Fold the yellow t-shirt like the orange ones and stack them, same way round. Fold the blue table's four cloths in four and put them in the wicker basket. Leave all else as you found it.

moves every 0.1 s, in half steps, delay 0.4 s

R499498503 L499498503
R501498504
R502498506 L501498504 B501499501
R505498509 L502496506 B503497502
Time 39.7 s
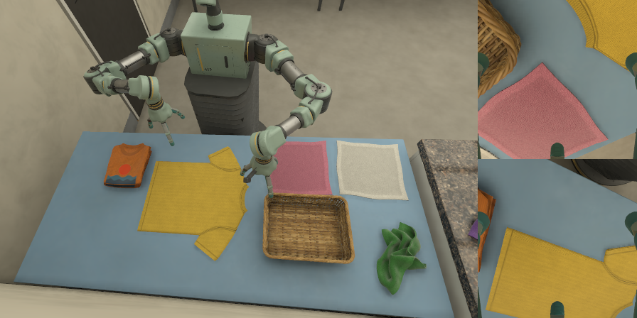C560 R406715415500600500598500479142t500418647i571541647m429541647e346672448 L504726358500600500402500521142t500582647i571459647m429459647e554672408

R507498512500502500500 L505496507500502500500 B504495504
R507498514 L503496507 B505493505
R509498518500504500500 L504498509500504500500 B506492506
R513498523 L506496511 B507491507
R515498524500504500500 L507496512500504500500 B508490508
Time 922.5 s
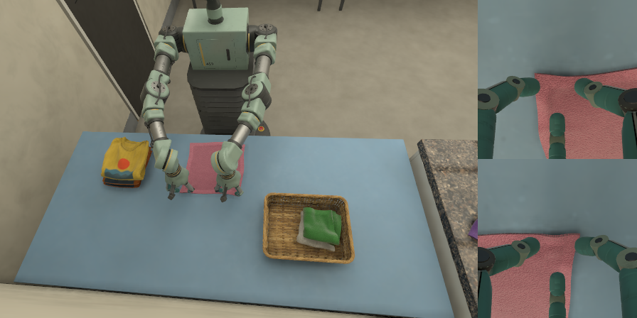C560 R421745358500600500418500558042t500471646i525515646m475515646e404675427 L471745353500600500405500468042t500529647i525485647m475485647e501678418

R500510511
hold
hold
hold
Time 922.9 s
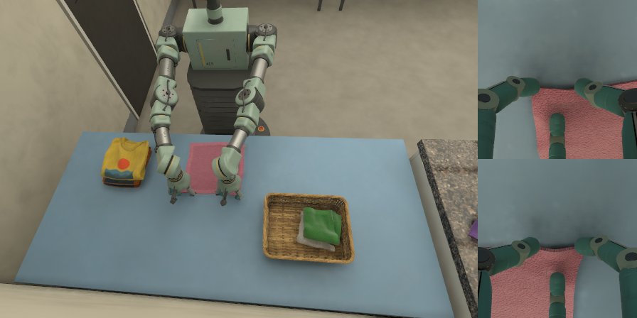C560 R421752357500600500419500558042t500471646i525515646m475515646e410683427 L471752353500600500405500470042t500529647i525485647m475485647e495685420

L502496512
hold
R500498511 L502498512
R500500511 L502500512
R500504511 L502504512
R500506511 L503506514
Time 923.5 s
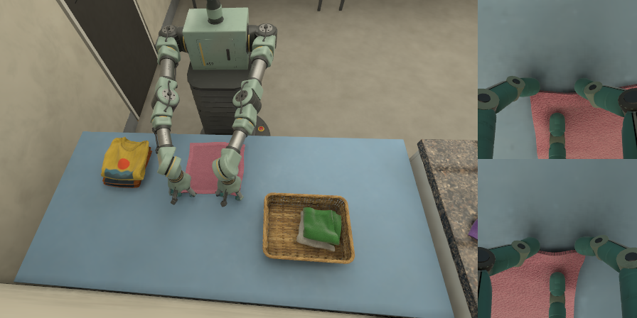C560 R421753357500600500418500558042t500471646i525515646m475515646e411685427 L471753352500600500405500470042t500529647i525485647m475485647e492687420

R500506511 L505506513
R500506511 L504506511
R500506511 L504506509
Rm499500501
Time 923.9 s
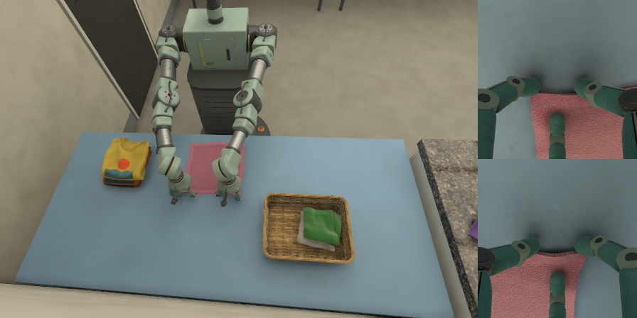C560 R421753357500600500418500558042t500471646i525515646m475515646e412685427 L471754353500600500405500469042t500529647i525485647m475485647e493687420

Lm498499501
hold
Rm498501502 Lm497498501
hold
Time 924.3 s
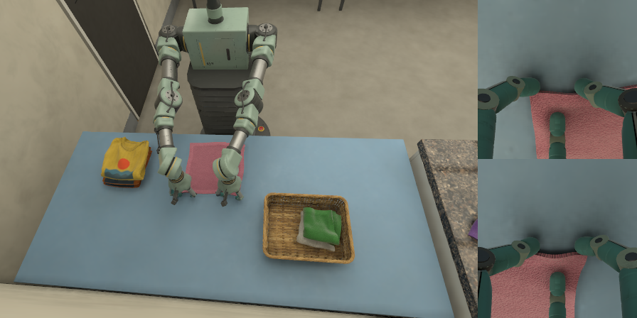C560 R421754357500600500418500558041t500471646i525515646m476514646e413687427 L471754353500600500405500470041t500529647i525485647m477487646e494687420

Rm497501502 Lm496498502
Rm497502502
Rt500504500i497498500m501499502 Lt500495500i496502500m500500502
Ri496498500m502499501 Lt500494500i495503500m502501501
R498502507t500504500i496498500m503498501 Lm502501501
Rt500504500i496498500m504498500 Lt500494500i495503500m503502501
Rt500504500i496498500 Lt500494500i495503500m503502501
Rt500504500i496498500m503498500 Lt500494500i495503500m503502501
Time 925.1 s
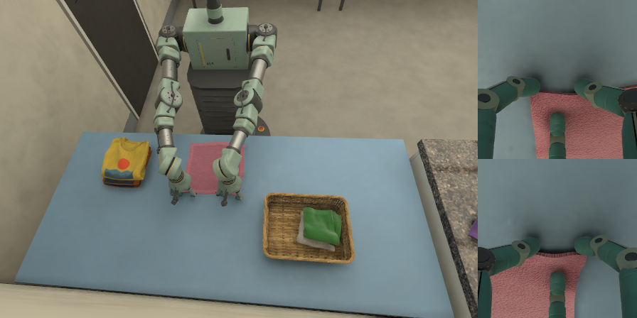C560 R421754357500600500418500558040t500471646i525514646m477513646e414688427 L471754353500600500405500469040t500528647i525486647m477487646e493688420

Rt500504500i496498500m503498501 Lt500494500i495503500m503502501
Rt500504500i496498500 Lt500494500i495503500m503502501
Rt500504500i496498500m503499501 Lt500494500i495503500m503502501
Rt500504500i496497500m503498500 L500502506t500494500i495503500m503502501
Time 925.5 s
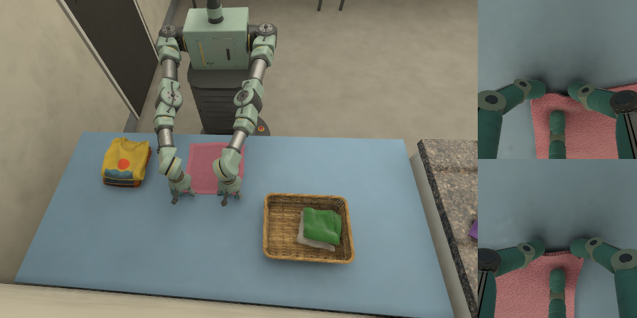C560 R421754357500600500418500558030t500477646i520512646m480511646e414688427 L471754353500600500405500469028t500520647i519489647m480488646e493688420

R498504507t500504500i496497500m504498500 Lt500494500i494503500m503502501
Rt500505500i495497500 L501504508t500494500i494503500m503502501
Rt500505500i495498500m503498501 L503504507t500494499i494503499m503502500
R498502507t500505500i495498500m503499501 L503504507t500493499i494504499m504502500
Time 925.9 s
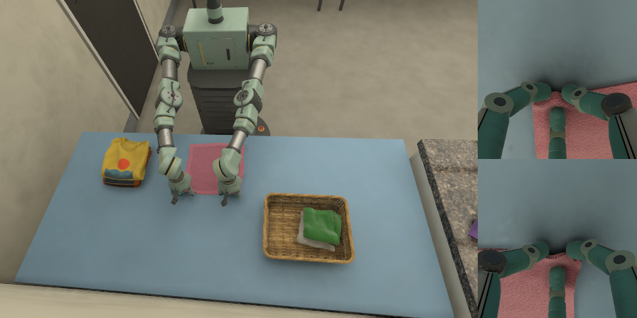C560 R421754357500600500418500558022t500482646i516509647m483510646e414688427 L471754353500600500405500469016t500513647i514492647m484491646e493688420

Rt500505500i495498500m499501501 Lt500492499i493504499m500500501
Rt500505499i494497499m498501500 Lt500498499i493505499
Rt500506499i494497499 L503504507t500490495i489507494m508505496
R499502509t500507499i493497499 Lt500478486i474516480m524514484
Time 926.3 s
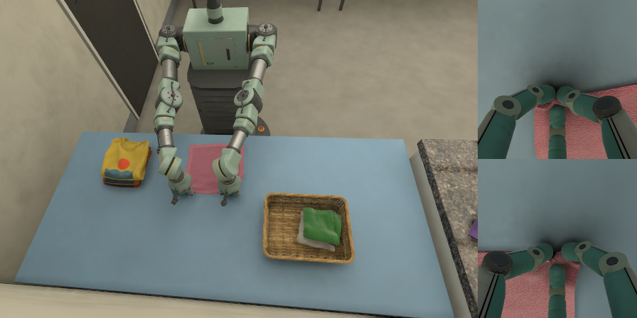C560 R421754357500600500418500558012t500486647i512506647m486508646e414688427 L471754353500600500405500470007t500508648i509494648m487492646e494687420

R499502509t500507497i491495495m506497498 Lt500468477i465522464m536520470
Rt500519488i476486482m522488487 Lt500466474i462523458m539522465
Rt500530478i464479465m534480473
Rt500533475i461477460m535480469
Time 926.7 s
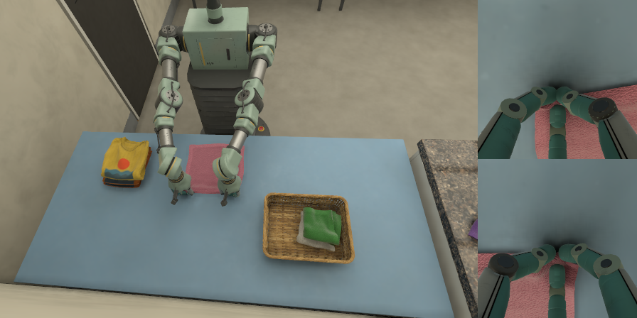C560 R421754357500600500418500558009t500489647i509505648m485508646e414688427 L471754353500600500405500469003t500506648i506496649m486493647e494687420

hold
Rt500532476i462478462m533482471
R497502510 L503504507
hold
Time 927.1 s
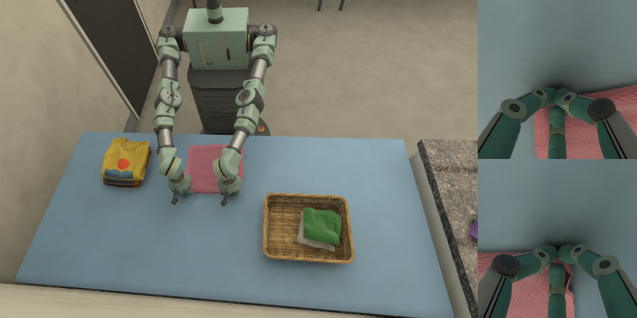C560 R421754357500600500418500558004t500491647i507505647m489506645e413687427 L471754353500600500405500470000t500504647i505495648m488493646e495687420

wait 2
R499504509
L504506509
hold
R497502510
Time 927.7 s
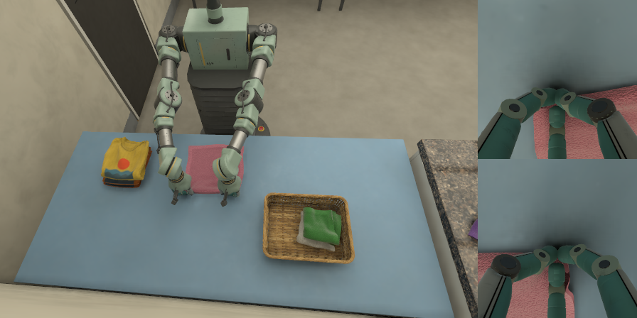C560 R421754357500600500418500558003t500492647i507504647m489505644e413687427 L471754353500600500405500469000t500504647i505495648m488493646e494687420

L504504509
hold
R499504509
hold
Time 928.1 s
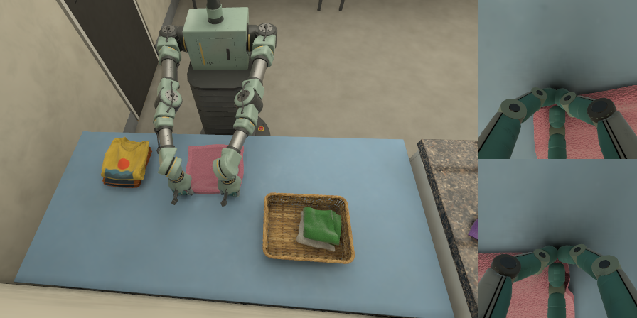C560 R421754357500600500418500558003t500492647i507504647m489505644e413687427 L471754353500600500405500470000t500504647i505495648m488493646e494687420

R497502510
hold
hold
hold
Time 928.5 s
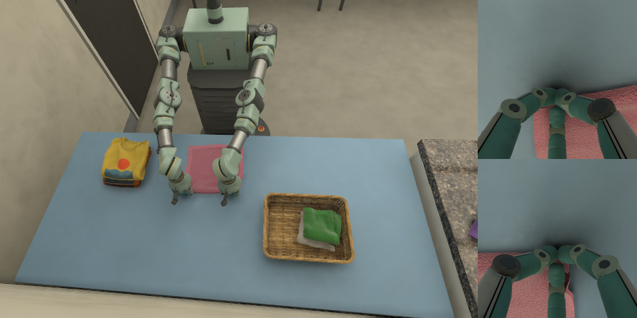C560 R421754357500600500418500558003t500492647i507504647m489505644e413687427 L471754353500600500405500470000t500504647i505495648m488493646e495687420

R497494510497502503500 L503496507497500499500
R497484516494502502500 L503486514496502500500
R500472523492502501500 L503474520491502499500
R500460530489502500500 L504462526490502502500
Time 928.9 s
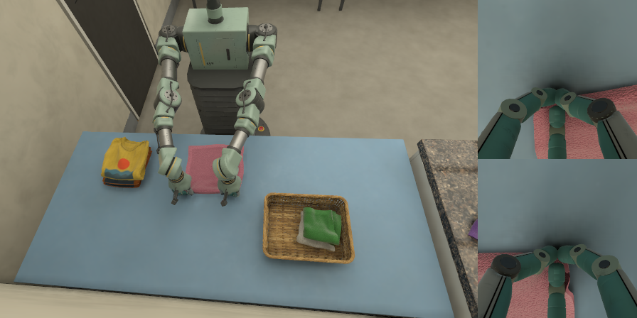C560 R421754357500600500418500558003t500492647i507504647m489505644e413687427 L471754353500600500405500470000t500504647i505495648m488493646e495686420

R504450535487502500500 L503452531485502501500
R504446539485502501500 L503448535485502501500
R504444544483502500500e432438517 L504444539484502502500
R505444547481500501500e432440523 L504444544482500503500
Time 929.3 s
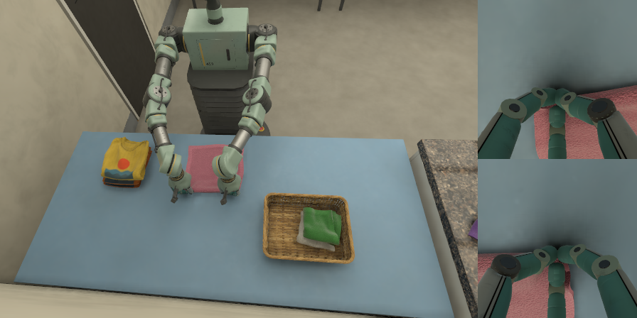C560 R421752358499600497419501559003t500492647i507504647m489505644e404680427 L471753354501600497404500470000t500504647i505495648m488493646e502683418

R504444552481500501500 L504442550482500503500
R505444558479500501500 L505444558480500503500
R505452564479500501500 L505450564479500501500
R504460569477500502500 L507460570477500502500
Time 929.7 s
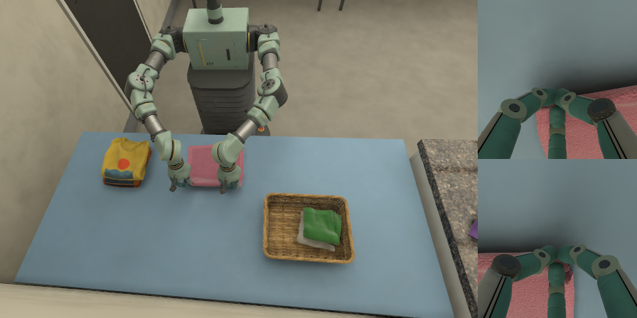C560 R422744363499599489420505559003t500492647i507504647m490505644e391667430 L472745359500599489404496471000t500504647i505495648m488493646e516673418

R507470574477500502500 L507470574477500502500
R506476579477500502500 L506476579477500502500
R507482581479500501500 L507482581477500502500
R507486581479500501500 L508486583479500501500
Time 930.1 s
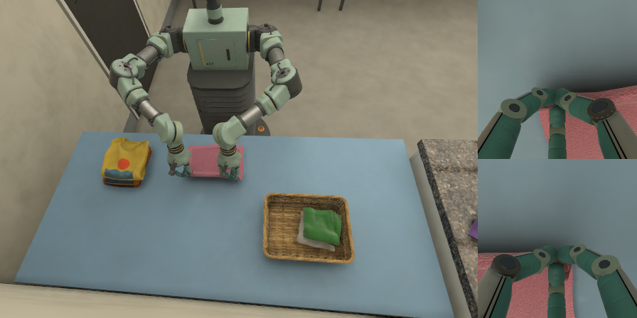C560 R422736372498597477419512558003t500492647i507504647m490505644e381657435 L472736367498597477404492472000t500504647i505495648m488493646e528663420

R506492579481500501500 L508492578482500503500
R507498574485500501500 L507498574485500501500
R506504568489500500500 L506504568490500502500
R506508562492502501500 L505510564492500501500e508494504
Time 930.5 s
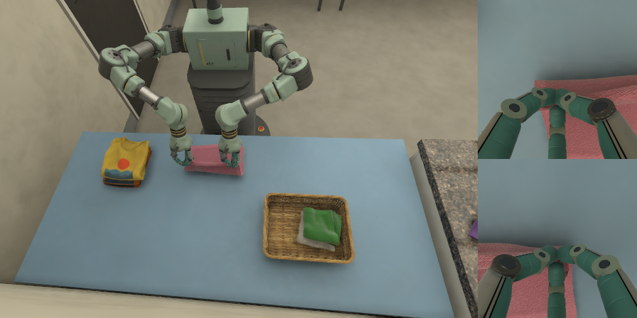C560 R423732383496594465419518556003t500492647i507504647m490505644e374649440 L473733378497594465404487473000t500504647i505496648m488493646e537657423

R505512558492502501500 L505512558494500500500
R504512552 L504514552494500500500
R503514548494500500500 L504514545
R504512539 L503512537496500500500
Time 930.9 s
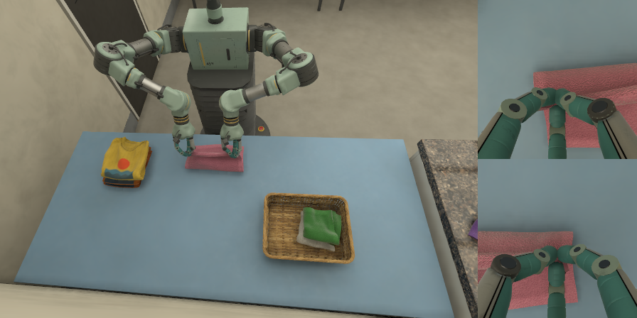C560 R425732394496590457419522554003t500492647i507504647m490505644e370645443 L474732390496590457405484475000t500504647i505496648m488493646e542655425

R502508527 L502508527
R501504515
hold
hold
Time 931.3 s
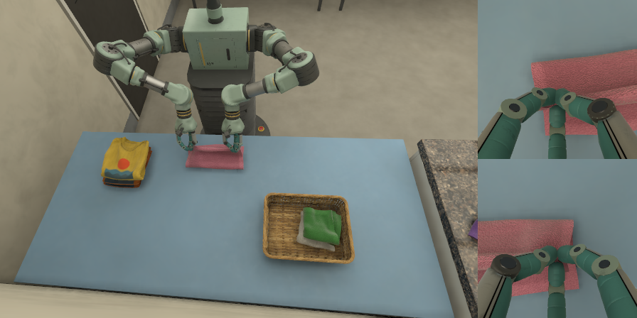C560 R425735402496589454419524554003t500492647i507504647m490505644e370645444 L475735397496589454405483475000t500504647i505496648m488493646e542654425

hold
hold
hold
hold
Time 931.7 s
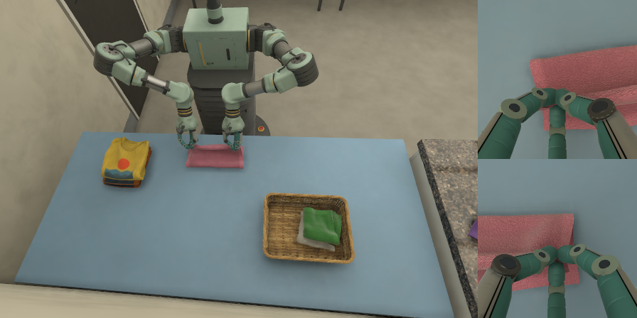C560 R426736404496588453419524554003t500492647i507504647m490505644e370645443 L475736400496588453405483475000t500504647i505496648m488493646e541654425

R500498500
hold
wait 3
R500502506 L500502506498500501500
R502508510 L502508510
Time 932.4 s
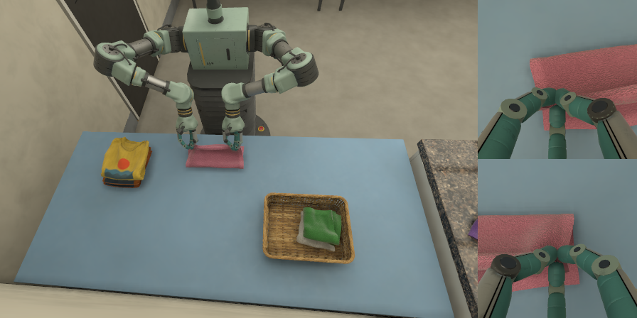C560 R426736404496588453419524554003t500492647i507504647m490505644e370645443 L475736400496589454405483475000t500504647i505496648m488493646e541654425

R501516515e508508493 L501516515
R503520518 L501522519
R501526521498500501500 L501526519
R501528521 L501528521
R501532521 L501530519
R501534519 L501534519
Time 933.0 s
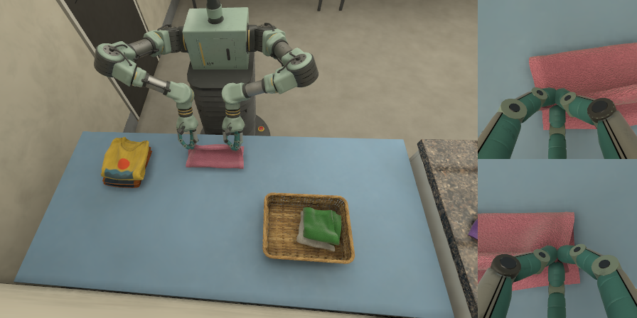C560 R426737405496588453419524553003t500492647i507504647m490505644e371646443 L475737401496588453405482475000t500504647i505496648m488493646e541655425

R502536516 L502536516
R501536515 L503536514
R502534512 L502534512
R502532510 L502532510499500503500
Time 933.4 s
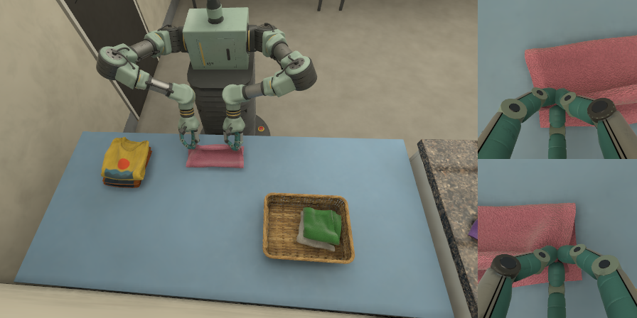C560 R426742408496588453419525553003t500492647i507504647m490505644e372649441 L476742403496588453405482476000t500504647i505496648m488493646e540658424

R500526506 L500526506
R500520504 L500522504
R499512503 L499512503500500500500
hold
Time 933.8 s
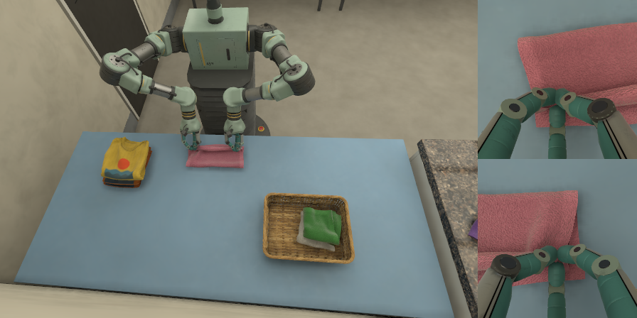C560 R426748410496588453419524553003t500492647i507504647m490505644e373653439 L476748405496588453405482475000t500504647i505496648m488493646e539663422

hold
Lm537521466
hold
hold
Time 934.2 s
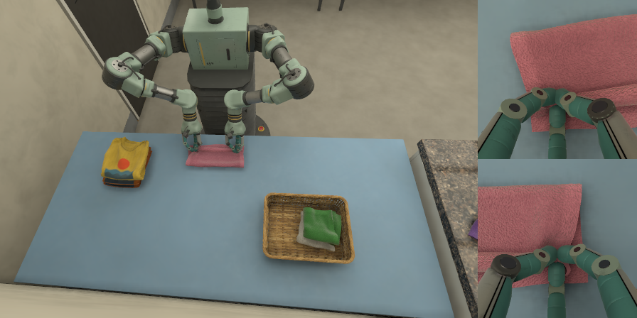C560 R426751411496588453419525553003t500492647i508504647m490505644e374657437 L476752406495588453405481476000t500504647i505496648m488493646e539666421

B496500500
B483500500
Li462523459 B467500500
B455500499
B453500499
B460500500
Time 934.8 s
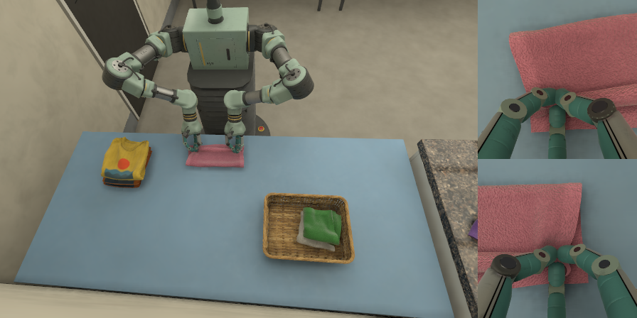C560 R426752411496588453419524553003t500492647i508504647m490505644e374657438 L476752406495588453405482476000t500504647i505496648m488493646e539666422

L500504496 B477500500
hold
hold
hold
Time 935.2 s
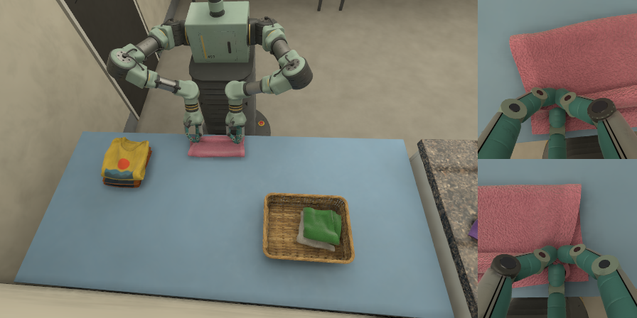C560 R428751427496588452419525553003t500492647i508504647m490505644e375657453 L477751422495588453405481476000t500504647i505496648m488493646e540666437

L501498504
hold
hold
hold
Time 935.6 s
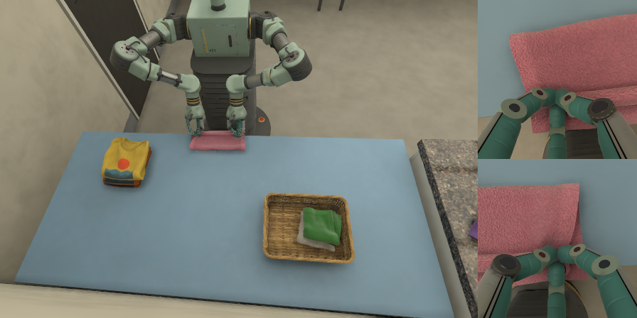C560 R428752432495588453419524553003t500492647i508504647m490505644e375657459 L477752427495588453405482476000t500504647i505496648m488493646e540667443

hold
R500496500 L500496500
Rt500526481i467481470m527485478 Lt500474480i468520468m532518474
R501494502t500506493i488493489m510495493 L501494502t500496493i489508487m514508490
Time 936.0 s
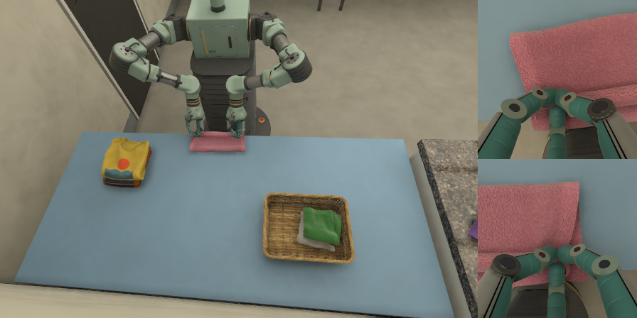C560 R428752432496588453419525553003t500492647i508504647m490505644e375657458 L477752427495588453405482476000t500504647i505496648m488493646e540666442

R501494502t500487499i510506499m492506502 L501494502t500517498i512494497m494496499
R501492502t500483500i516510500m487509503 L499492503t500517499i518490499m489493501
R501490502t500482501i518511501m485511504 L500490504t500523501i520488501m487490502
R500490504t500490501i512507501m485510503 L500490504t500513502i514492502m487491503
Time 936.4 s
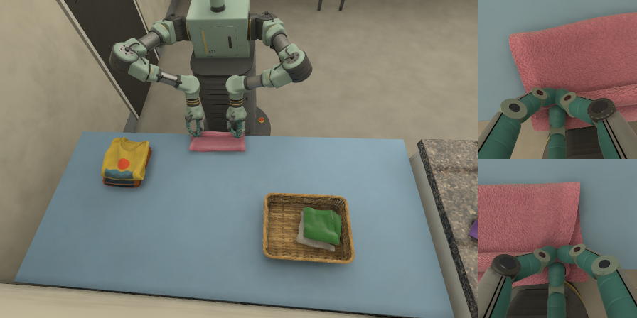C560 R428752432495588453419524553003t500491647i508504647m490505644e375657459 L477752427495588453405482476000t500504647i505496648m488493646e541666442

R500492504502500499500t500497500i504503500m487508502 L500490506t500505501i505497501m489493502
R500494506504500499500t500501500m490507502 L500492506504500499500m492494502
R501494508506500500500i499499500m492505502 L502492510506500500500i499501500
R501494515508500499500t500501500i499499500m496503502 L501494515508500499500
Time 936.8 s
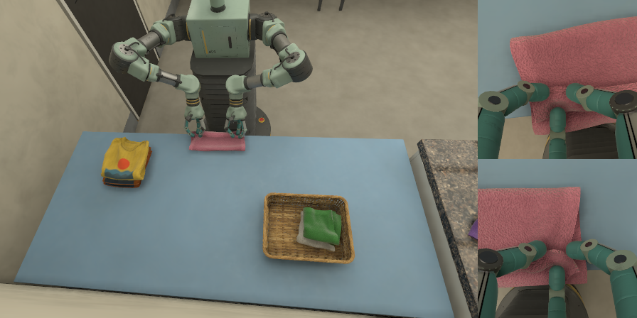C560 R428751432495588453419524553029t500475647i520511646m483510645e375656459 L477751427495588453405482476027t500522646i519489646m482490645e541665443

R503492518510498498500m499501501 L503492518510500498500m499499501
R501488521513500500500m502499500 L501488521512500498500i499500500m502501500
R501480519515500499500m506496499 L501482519515500499500m505504499
R502468516516500498500m507496499 L500470517517500500500m505504499
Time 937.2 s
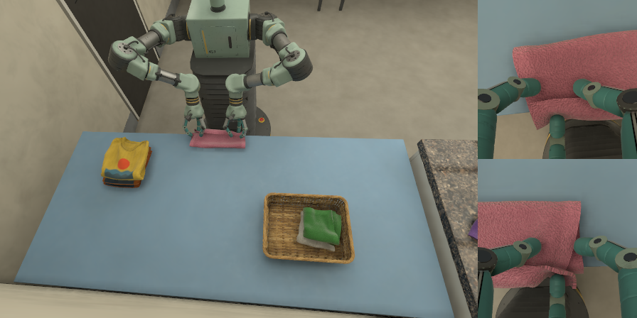C560 R428750432496589454419524554043t500472647i524514647m471517647e374655459 L477750428495589454405482475043t500527647i524486647m472484647e541665443

R501458515516500498500 L501458515517500500500
R501450508516500498500 L501448508516500498500
R501448502515500499500 L501446502515500499500
R499448492513500500500 L499448492513500500500
